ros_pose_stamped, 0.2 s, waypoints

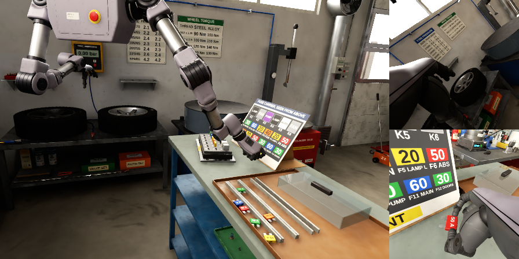R 140 -706 38, 41 -14 -90, -40 -92 -4, 14, tips 16 26 108, 23 65 109, 5 44 66, -12 41 59, -28 39 54. L 408 288 310, 47 8 -88, -88 10 -46, 96, tips 15 12 123, 26 -105 124, 5 -106 125, -16 -106 122, -40 -102 103. Base. Camera -1007 -579 508, 95 14 -29, 16 -99 5
right_pose: {position: {x: 0.1400, y: -0.7056, z: 0.0380}, orientation: {x: 0.953, y: -0.204, z: 0.220, w: 0.024}}
right_gripper: {position: 0.0136}
right_thumb: {thumb_x: 0.0158, thumb_y: 0.0258, thumb_z: 0.1079}
right_index: {index_x: 0.0225, index_y: 0.0651, index_z: 0.1091}
right_middle: {middle_x: 0.0050, middle_y: 0.0437, middle_z: 0.0665}
right_ring: {ring_x: -0.0116, ring_y: 0.0412, ring_z: 0.0591}
right_little: {little_x: -0.0275, little_y: 0.0393, little_z: 0.0535}
left_pose: {position: {x: 0.4081, y: 0.2879, z: 0.3099}, orientation: {x: -0.657, y: 0.712, z: -0.135, w: 0.207}}
left_gripper: {position: 0.0960}
left_thumb: {thumb_x: 0.0150, thumb_y: 0.0120, thumb_z: 0.1231}
left_index: {index_x: 0.0259, index_y: -0.1054, index_z: 0.1244}
left_middle: {middle_x: 0.0050, middle_y: -0.1062, middle_z: 0.1253}
left_ring: {ring_x: -0.0161, ring_y: -0.1063, ring_z: 0.1217}
left_little: {little_x: -0.0397, little_y: -0.1020, little_z: 0.1032}
base: {forward: 0.0000, left: 0.0000, turn_left: 0.000}

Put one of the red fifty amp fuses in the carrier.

right_pose: {position: {x: 0.1391, y: -0.6991, z: 0.0467}, orientation: {x: 0.969, y: -0.150, z: 0.190, w: 0.054}}
right_gripper: {position: 0.0000}
right_thumb: {thumb_x: 0.0168, thumb_y: 0.0338, thumb_z: 0.1049}
right_index: {index_x: 0.0215, index_y: 0.0562, index_z: 0.1053}
right_middle: {middle_x: 0.0050, middle_y: 0.0447, middle_z: 0.0645}
right_ring: {ring_x: -0.0116, ring_y: 0.0422, ring_z: 0.0571}
right_little: {little_x: -0.0275, little_y: 0.0403, little_z: 0.0515}
left_pose: {position: {x: 0.4079, y: 0.2880, z: 0.3099}, orientation: {x: -0.657, y: 0.712, z: -0.135, w: 0.207}}
base: {forward: 0.0000, left: -0.0001, turn_left: 0.000}
